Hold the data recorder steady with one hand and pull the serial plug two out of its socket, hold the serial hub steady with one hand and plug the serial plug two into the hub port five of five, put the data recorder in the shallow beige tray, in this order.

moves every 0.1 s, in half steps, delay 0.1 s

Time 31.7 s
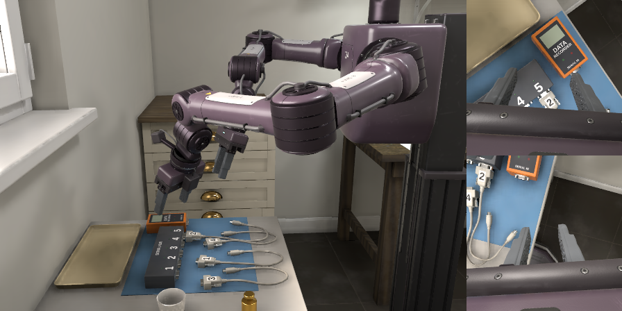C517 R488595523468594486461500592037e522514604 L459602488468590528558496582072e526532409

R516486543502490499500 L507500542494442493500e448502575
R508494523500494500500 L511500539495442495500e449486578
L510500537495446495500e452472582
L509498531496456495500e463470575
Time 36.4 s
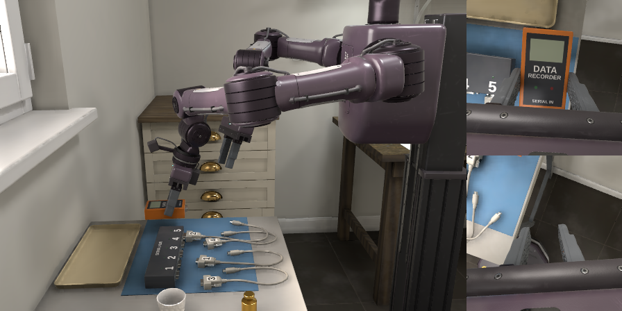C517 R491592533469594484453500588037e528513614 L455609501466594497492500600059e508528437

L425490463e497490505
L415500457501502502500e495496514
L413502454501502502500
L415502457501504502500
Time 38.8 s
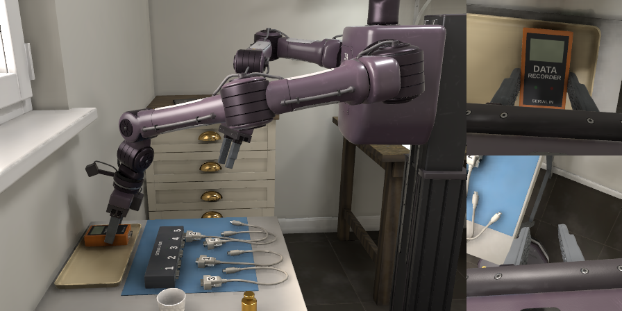C517 R491592533470594484453500588037e528513614 L422620484466594498495500600059e507532447

hold
hold
hold
hold
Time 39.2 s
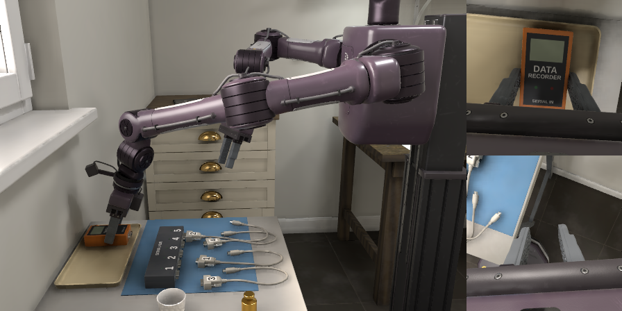C517 R491592533469594484453500588037e528513614 L422620484466594498495500600069e507532447

hold
L504496501
hold
hold
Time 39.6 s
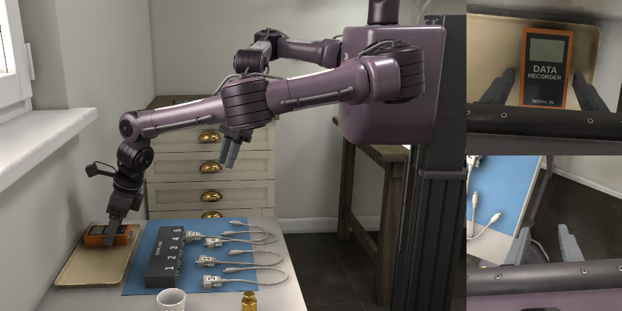C517 R491592533470594484453500588037e528513614 L422620484466594498495500600078e507532447

hold
L508486500
L515466500
L522448498e500470479
L531438500
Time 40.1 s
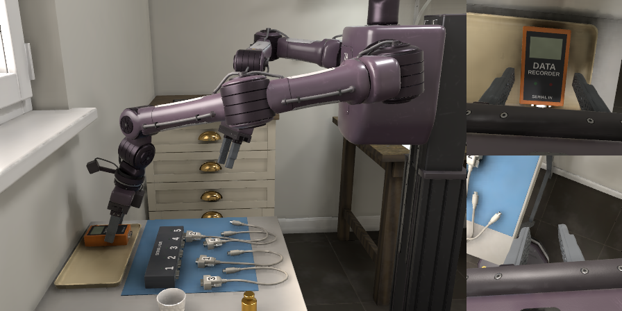C517 R491592533470594484453500588037e528513614 L423617484466594498495500600078e507531445

L544432500
L560434500
L569436502
L571442503
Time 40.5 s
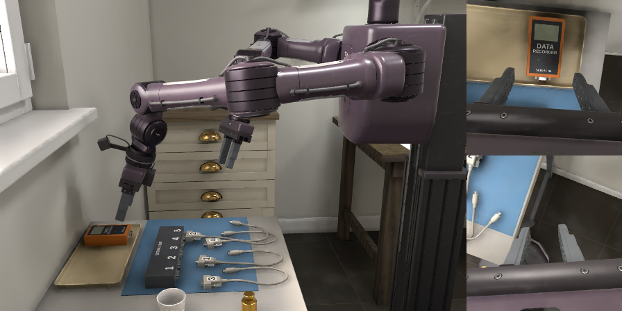C517 R491592533470594484453500588037e528513614 L432603484466594499495500600078e509523435

L565452503
Re500502500 L550464501e508476483
L532480502e504478493
L513490501e499492502
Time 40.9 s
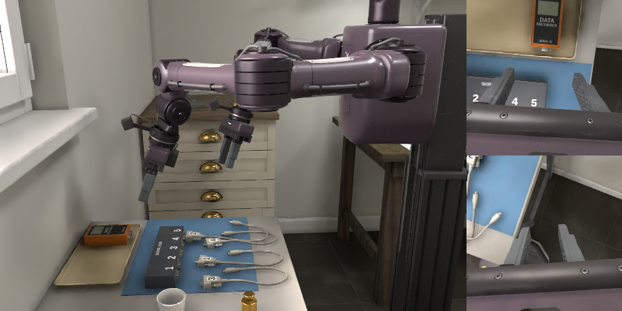C517 R491592533469594484453500588037e528513614 L446592485465594499495500600078e512519427

Le496496507
L502500499
hold
hold
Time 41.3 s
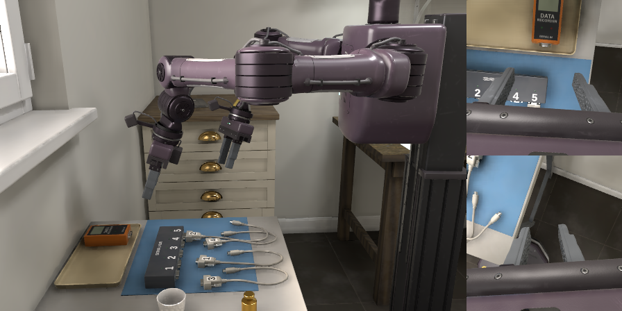C517 R491592533470594484453500588037e528513614 L447591485466594498495500600078e513517426

hold
hold
hold
hold
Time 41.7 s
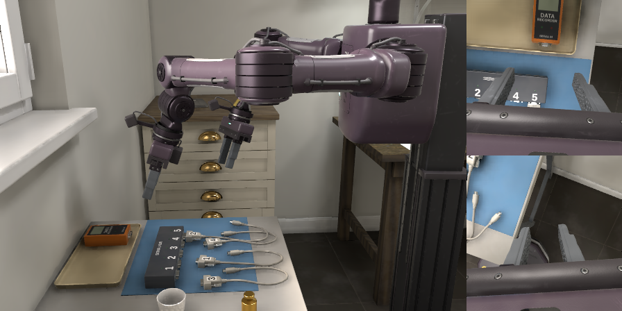C517 R491592533469594484453500588037e528513614 L447591485466594499495500600078e513517426

hold
hold
hold
hold
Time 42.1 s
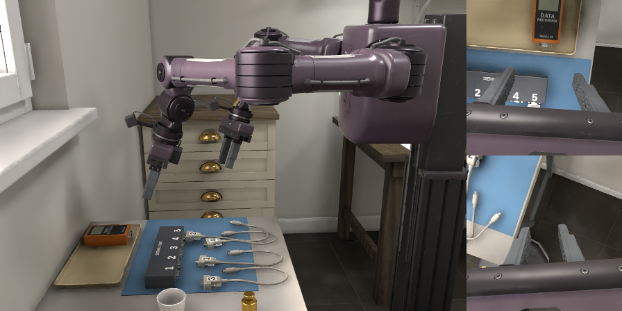C517 R491592533470594484453500588037e528513614 L447591485466594499495500600078e513517426

done
